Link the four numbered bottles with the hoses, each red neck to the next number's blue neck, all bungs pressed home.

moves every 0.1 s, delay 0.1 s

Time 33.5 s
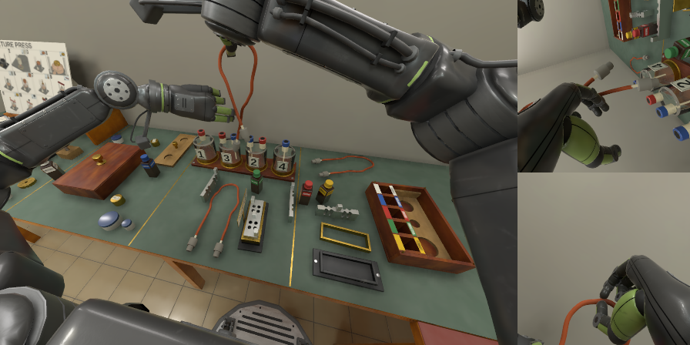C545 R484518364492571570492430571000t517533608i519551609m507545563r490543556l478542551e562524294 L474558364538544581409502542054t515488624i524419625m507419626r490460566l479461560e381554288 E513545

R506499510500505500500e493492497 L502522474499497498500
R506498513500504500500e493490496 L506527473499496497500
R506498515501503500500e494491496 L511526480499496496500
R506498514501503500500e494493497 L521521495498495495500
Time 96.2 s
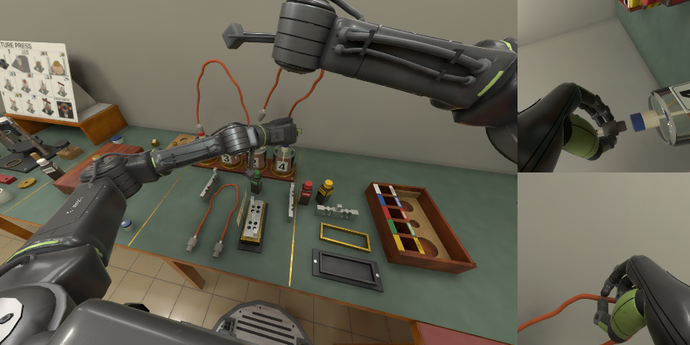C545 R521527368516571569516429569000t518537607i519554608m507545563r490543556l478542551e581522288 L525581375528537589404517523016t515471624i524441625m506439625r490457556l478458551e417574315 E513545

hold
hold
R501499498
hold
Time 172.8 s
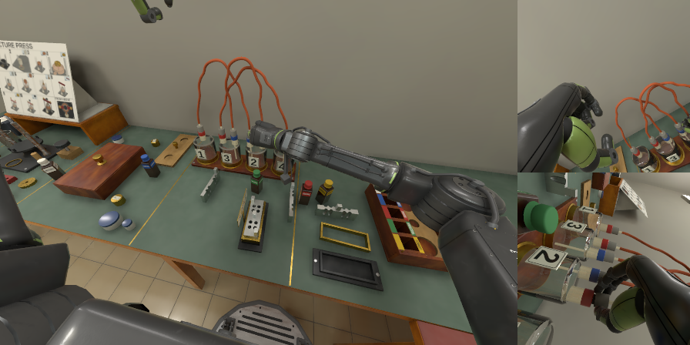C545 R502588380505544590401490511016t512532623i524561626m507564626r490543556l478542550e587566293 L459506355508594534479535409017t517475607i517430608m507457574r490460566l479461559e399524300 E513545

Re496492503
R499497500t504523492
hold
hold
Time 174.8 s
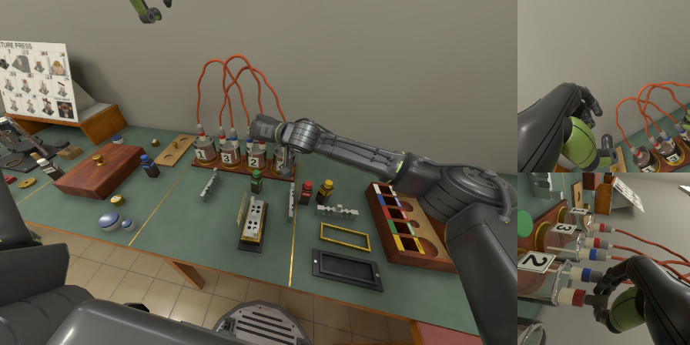C545 R502586380503551586402485513016t511530624i525559625m507562626r490543556l478542550e587560293 L458507354508594533479534409017t517475607i517430608m507457574r490460566l479461559e399524300 E513545

R502506499
R503507499
R504507500
R504506500
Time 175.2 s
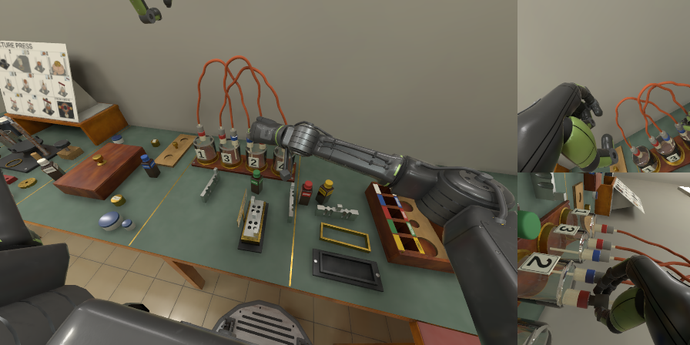C545 R502588380503551586402485512015t510531623i525559625m508563626r490543556l478542550e587562293 L458507354508594534479535409017t517475607i517430608m507457574r490460566l479461559e399524300 E513545

R504504500
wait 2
R506507500
R508510501t508524492i497488496
R509513501
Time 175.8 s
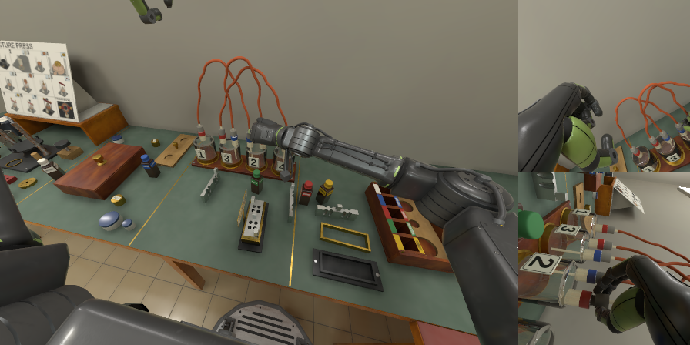C545 R502588380502551586402484512015t509532623i525559626m507564626r490543556l478542550e587563293 L458507355508594534479534409017t517475607i517430608m507457574r490460566l479461559e399524300 E513545

R509516502
R510518503t508522493i497486495m498483493
R511520503
R512520504
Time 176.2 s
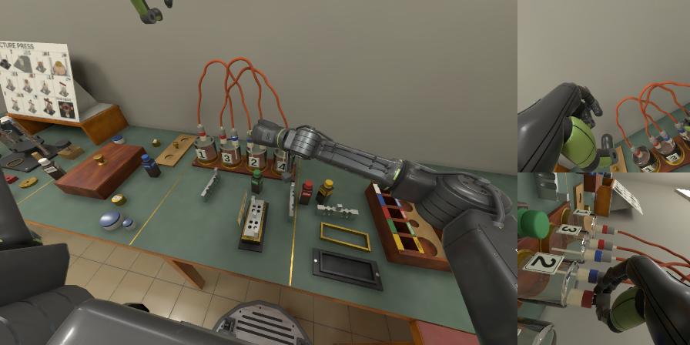C545 R503589380501550587402483511015t508533623i524560626m507565627r490543556l478542550e588565293 L458506355508594534479535409017t517475607i517430608m507457574r490460566l479461559e399525301 E513545

R512518505
R513518504
R513518503
R511518502
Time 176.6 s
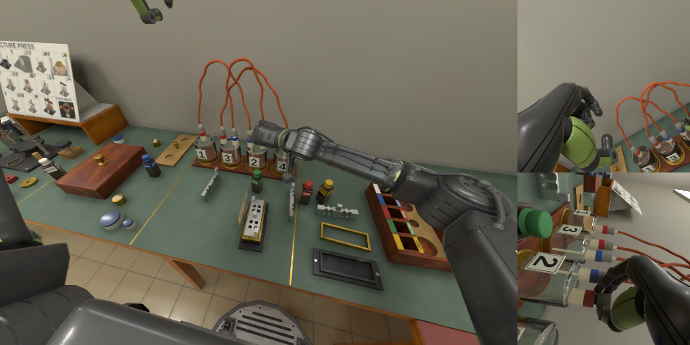C545 R503589380500549587402483510015t508534623i524562626m506565627r490543556l478542550e589565293 L458506355508594534479535409017t517475607i517430608m507457574r490460566l479461559e400525301 E513545

R508517502
R506512502
R503506503
R500501502
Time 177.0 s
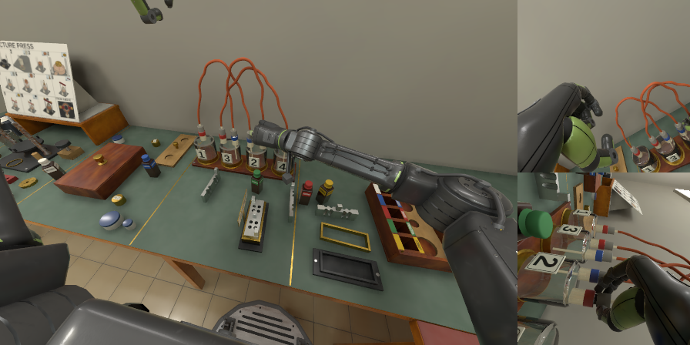C545 R503589380501550587402483511015t508534623i524562626m506566627r490543556l478542550e589565293 L459506355508594534479535409017t517475607i517430608m507457574r490460566l479461559e399524301 E513545

R499498501
R499498501
R500498500
Rt506523491i497487495m499486494
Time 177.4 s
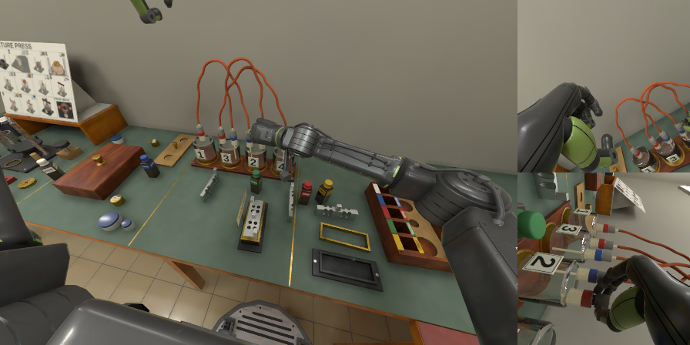C545 R502588380503552586402485512015t510531624i524560626m506563626r490543556l478542550e587563293 L458507355508594533479534409017t517475607i517430608m507457574r490460566l479461559e399524300 E513545

hold
hold
R501496499t506525491i498488496m500487494
R500493499
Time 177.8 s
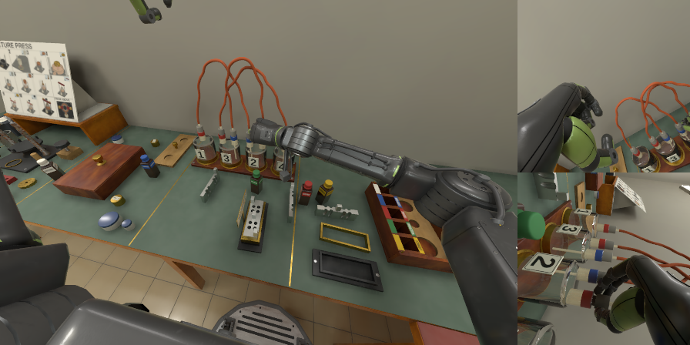C545 R502588380503552586402485513016t510530624i524559626m505562626r490543556l478542550e587563293 L458507354508594533479534409017t517475607i517430608m507457574r490460566l479461559e399524300 E513545

R500490499
R500489499
R501492499
R501494499
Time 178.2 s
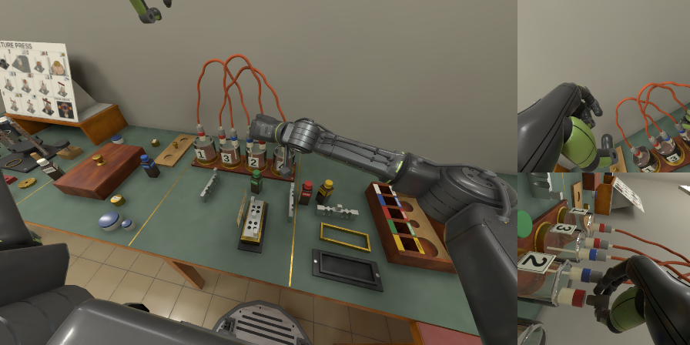C545 R502585380503551586402485513015t510531624i525559626m506563626r490543556l478542550e587561293 L458507354508594533479534409017t517475607i517430608m507457574r490460566l479461559e399524300 E513545

hold
hold
hold
R501501498499500501500
R501503498497500502500
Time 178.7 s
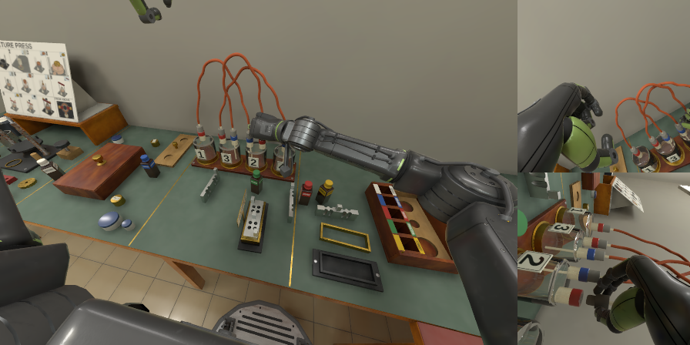C545 R502584380503552586402485513015t510531624i525559626m506563626r490543556l478542550e587560293 L458507354508594533479534409017t517475607i517430608m507457574r490460566l479461559e399524300 E513545

R501504498
R501504499
R502505499
R502506499
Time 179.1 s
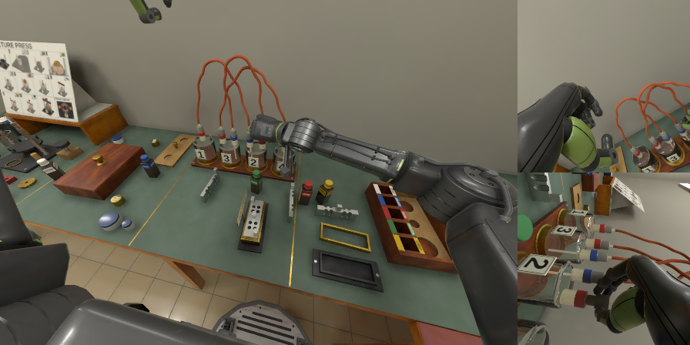C545 R502586380502554584402484513015t510531624i525559626m506563626r490543556l478542550e587560293 L458507354508594533479534409017t517475607i517430608m507457574r490460566l479461559e399524300 E513545

R503507499
R504507500
R504506500
R503504500
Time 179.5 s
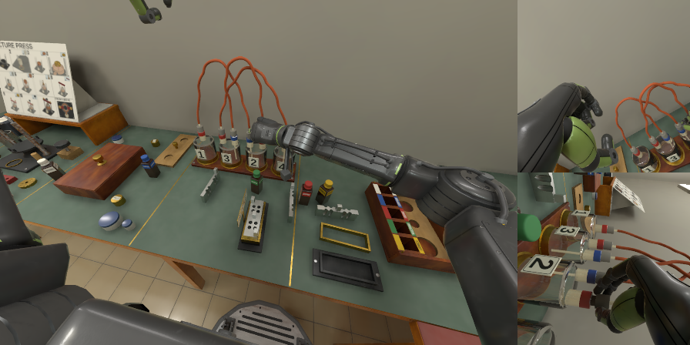C545 R502588380502553584402483513015t509531623i524559626m506563626r490543556l478542550e587562293 L458507354508594534479535409017t517475607i517430608m507457574r490460566l479461559e399524300 E513545

hold
hold
R504506501
R506509502
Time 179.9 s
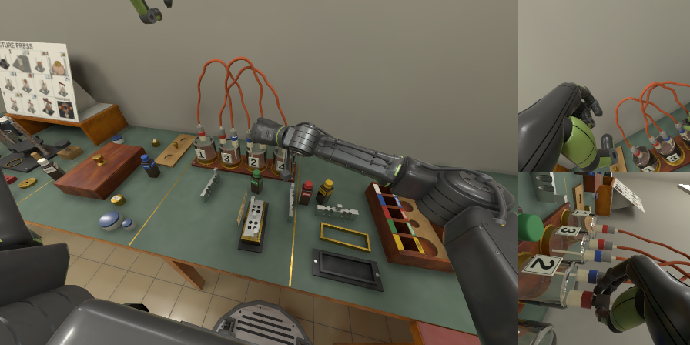C545 R502589380502553585402483512015t508531623i524559626m506563626r490543556l478542550e587562293 L458507355508594534479534409017t517475607i517430608m507457574r490460566l479461559e399524300 E513545

R507512502
R508515502
R509517503
R510520503t510522493i497486495m499483493
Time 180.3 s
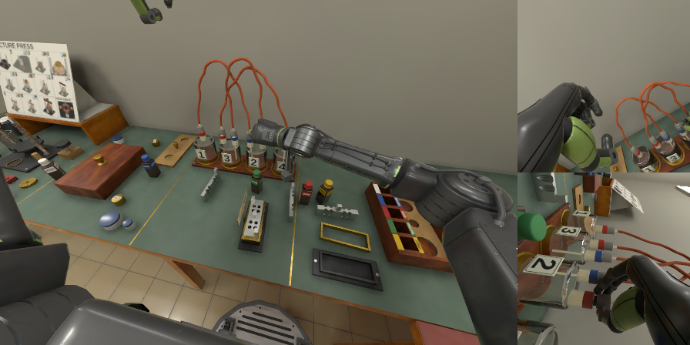C545 R502589380501552585402482511015t507532623i524560626m506564627r490543556l478542550e588564293 L458506355508594534479535409017t517475607i517430608m507457574r490460566l479461559e399525301 E513545

R511520504
R512519505
R512519504
R512519503
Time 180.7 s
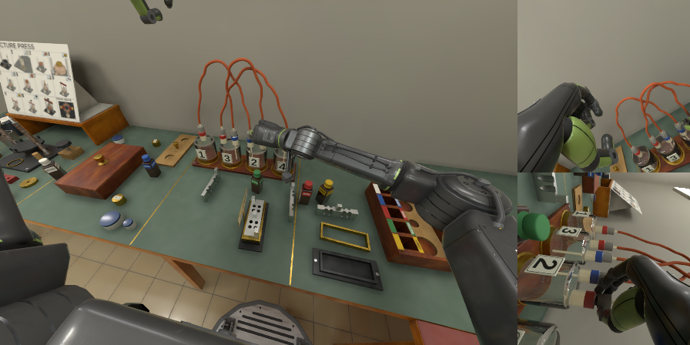C545 R503590381500552586402481511015t507533623i523561626m505565627r490543556l478542550e588565293 L458506355508594534479535409017t517475607i517430608m507457574r490460566l479461559e399525301 E513545

R510519502
R508518502
R505512502
R503506503
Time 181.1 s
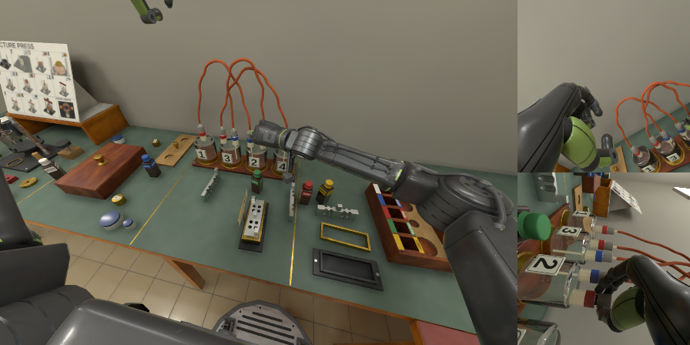C545 R503590380500551586402481511015t507533623i523562626m505565627r490543556l478542550e589565293 L458506355508594534479535409017t517475607i517430608m507457574r490460566l479461559e399524301 E513545

R501502502
R500498500
R500498500
Rt507523491i498486495m501485493
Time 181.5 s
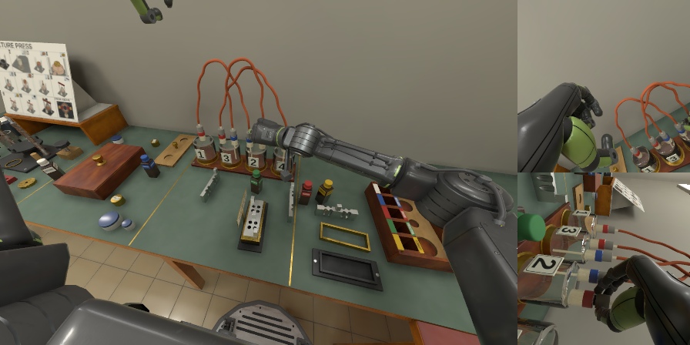C545 R502589380502554584402483513015t510532624i524560626m505563627r490543556l478542550e587563293 L458507355508594533479534409017t517475607i517430608m507457574r490460566l479461559e399524300 E513545

hold
hold
hold
R501499499t503514496i498493498m499492497
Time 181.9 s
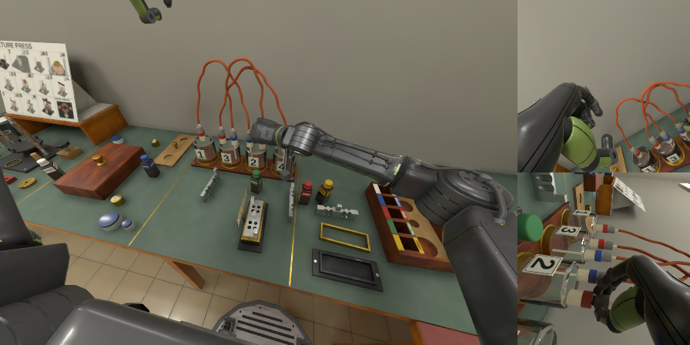C545 R502589380502554584402484513015t510531623i525559626m507563626r490543556l478542550e587562293 L458507354508594533479534409017t517475607i517430608m507457574r490460566l479461559e399524300 E513545

Rt500501500i500499500m500499500
Rt500498500i500502500m500502500
Rt500496500i500504500m500504500
Rt502492500i500512499m500509499r500499502l500499501
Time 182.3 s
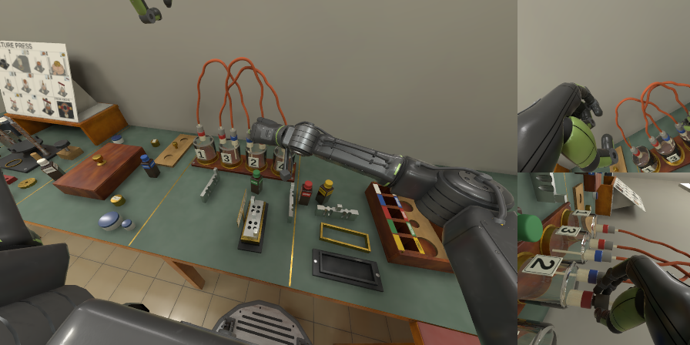C545 R502589380502554584402484513018t509529624i525560626m507564627r490543556l478542550e587562293 L458507354508594533479534409017t517475607i517430608m507457574r490460566l479461559e399524300 E513545

Rt504490501i499515499m499510499r500498504l500499503
Rt504495500i499509499m499506499r500497505l501498506
Rt503499500i499502500m499501499r500499506l500499504
Rt502501500
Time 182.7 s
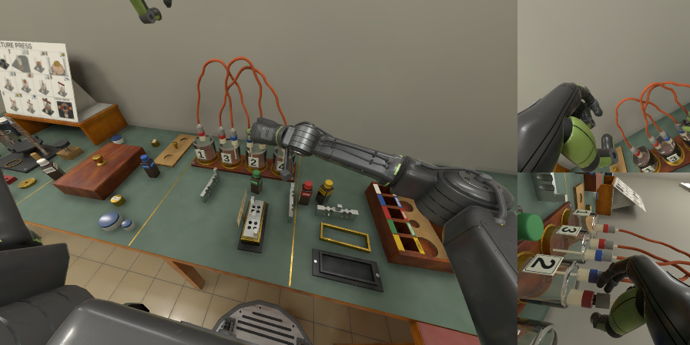C545 R502589380502554584402484513039t513520624i524574625m507574626r490541559l478540554e587562293 L458507354508594533479534409017t517475607i517430608m507457574r490460566l479461559e399524300 E513545

Rm500499500r500501503l500500502
R500498499501500499500t501505500i500495500m500496500r500499503l501499504
R500497498504500497500i500495500m500496500
R500497498507500495500i500495500m500495500
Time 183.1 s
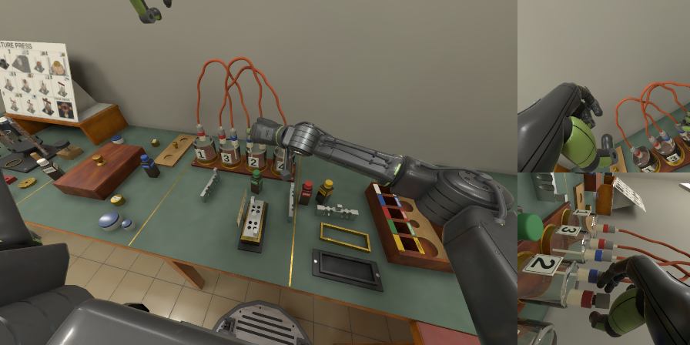C545 R502589380503553584402484513035t515522624i524572625m506572625r490541564l478540558e587562293 L458507354508594533479534409017t517475607i517430608m507457574r490460566l479461559e399524300 E513545

R500498498508500494500t500503500i500495500m500495500
R500498499507500494500t500503500i500495500m500495500
R500498499505500497500t500503500i500495500m500495500
R500498498502500499500t500503500i500495500m500498500
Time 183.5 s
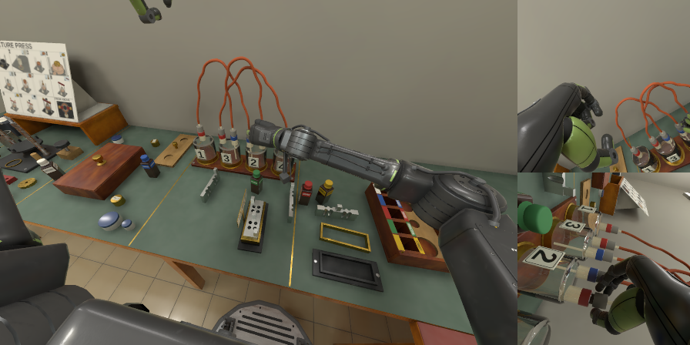C545 R502587380507543590401492512022t515527624i524564625m506565625r490540566l479539560e586565293 L458507354508594533479534409017t517475607i517430608m507457574r490460566l479461559e399524300 E513545

Rt500504500i500495500m500501500
Rt500499500
Rt501508498i499495498m500495498r500501499l500500499
Rt502518494i498491496m499490496r500500497l501500497
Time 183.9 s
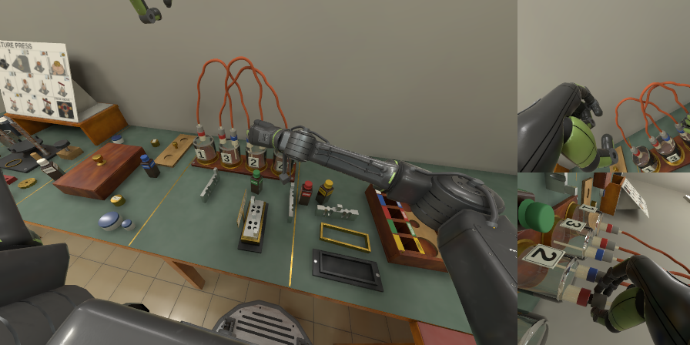C545 R502587380507542590401492511020t515528625i524561626m506565625r490540566l479539560e586565293 L458507354508594533479534409017t517475607i517430608m507457574r490460566l479461559e399524300 E513545

Rt503525491i498488495m499487495
R501498499r500500497l501501497
R501495499t502524492i498488496r500500497l501500497
R501492499r500500497l500500498
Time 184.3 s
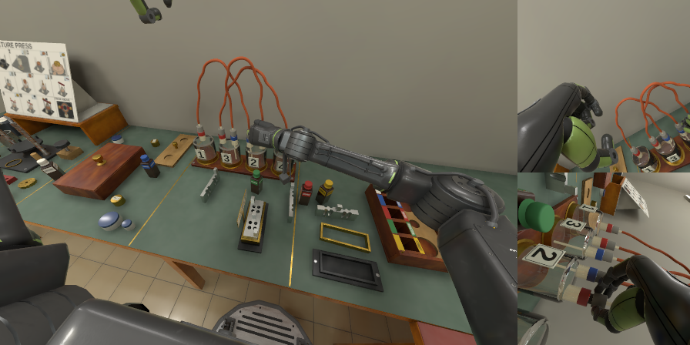C545 R502587380507542590401492512016t515530624i524560625m506562625r490540563l479539557e586565293 L458507354508594533479534409017t517475607i517430608m507457574r490460566l479461559e399524300 E513545

R501489499r500500497l500500498
R500488499
R500492499i498487495r500501497l500501498
R501493498
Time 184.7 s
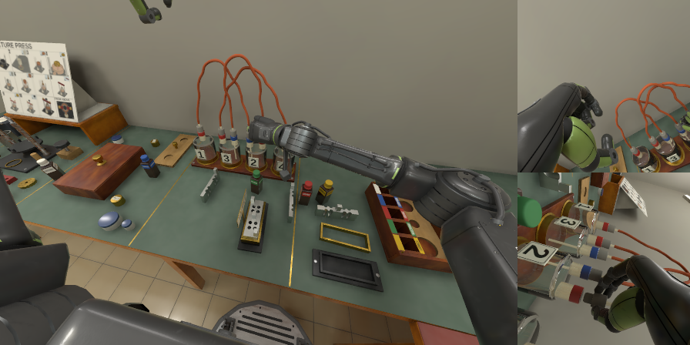C545 R502584380507542590401492512016t515531624i523560625m506562625r490540559l479540554e586563293 L458507354508594533479534409017t517475607i517430608m507457574r490460566l479461559e399524300 E513545

R501494498
R501497499r499501499l500501499
hold
hold
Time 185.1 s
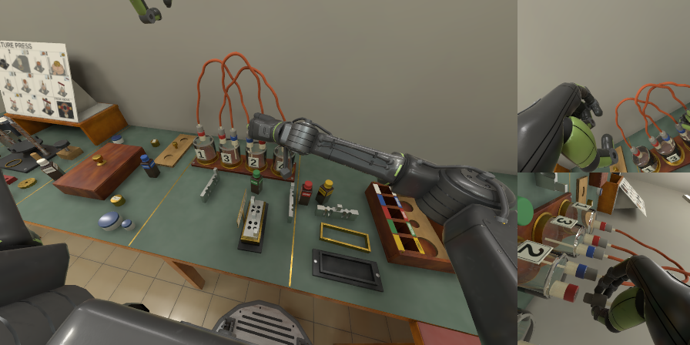C545 R502582380507542590401492512016t515530624i523560625m506562625r490541557l478541552e586561293 L458507354508594533479534409017t517475607i517430608m507457574r490460566l479461559e399524300 E513545

Rr500501499l500501499
hold
R500500499
R500502499498500500500
R501503499497500500500e499493501
R501503499496500501500e499491501
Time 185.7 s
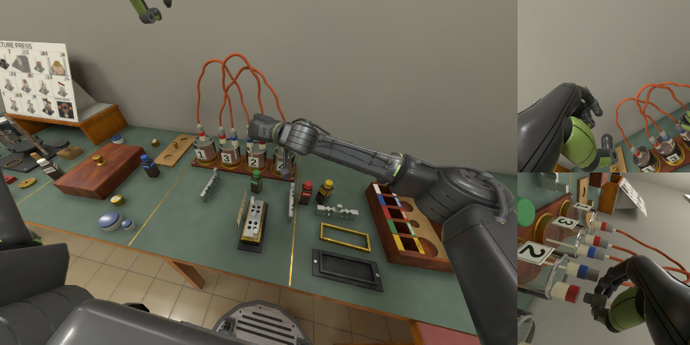C545 R502583380507544590401492512016t515530624i523560625m506562625r490542556l478542551e586561293 L458507354508594533479534409017t517475607i517430608m507457574r490460566l479461559e399524300 E513545

R501503499496500501500
R500503499
R501505499
R502506499
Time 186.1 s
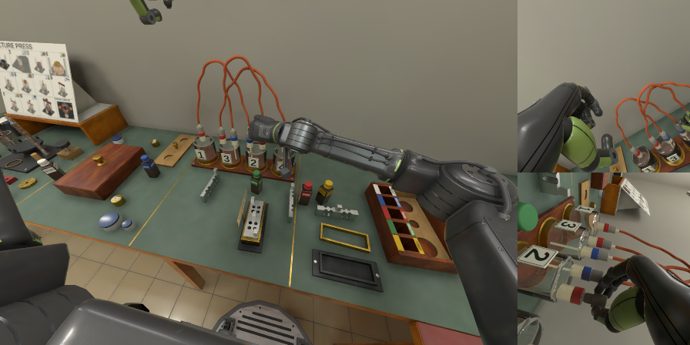C545 R502585380507548588401492512016t515530624i523560625m506562625r490542556l478542551e586559294 L458507354508594533479534409017t517475607i517430608m507457574r490460566l479461559e398525300 E513545

R502506499
R503507500
R504507500
R504506500
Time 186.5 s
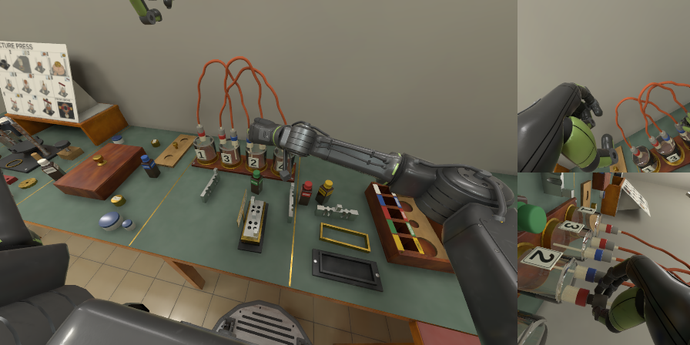C545 R502587380506547588401492512016t514531624i523560625m506563625r490542556l478542551e586561294 L458507354508594534479535409017t517475607i517430608m507457574r490460566l479461559e399525300 E513545

R504504500
hold
hold
R505506501
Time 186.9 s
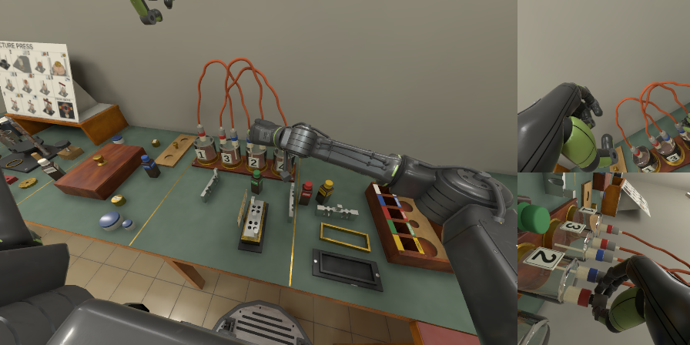C545 R502588380506547588401492511016t514531624i523560625m506563625r490542556l478542551e586562293 L458507355508594534479534409017t517475607i517430608m507457574r490460566l479461559e399525300 E513545

R507509502
R508512502
R509515502
R510517503
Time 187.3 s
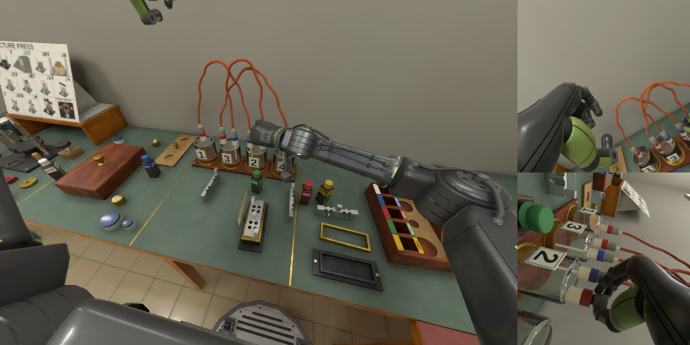C545 R502589380505547588401491511016t512532624i523560625m505564625r490542556l478542551e587563294 L458507355508594534479535409017t517475607i517430608m507457574r490460566l479461559e399525300 E513545

R510518503
R511516504
R512516505
R513516504
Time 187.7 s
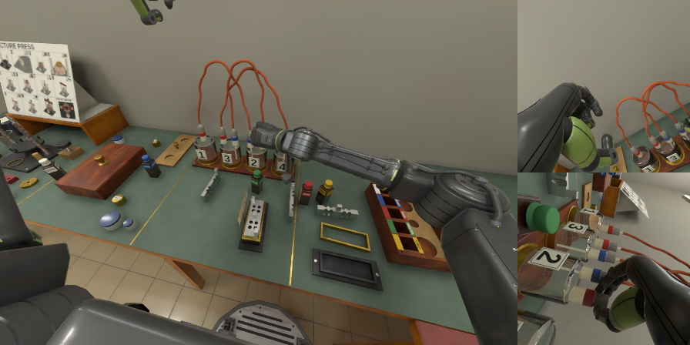C545 R503590381504546589401490510016t513532624i523562625m505564625r490542556l478542551e588564294 L458507355508594534479535409017t517475607i517430608m507457574r490460566l479461559e399525301 E513545

R513516502
R511516502
R508515501
R506510502
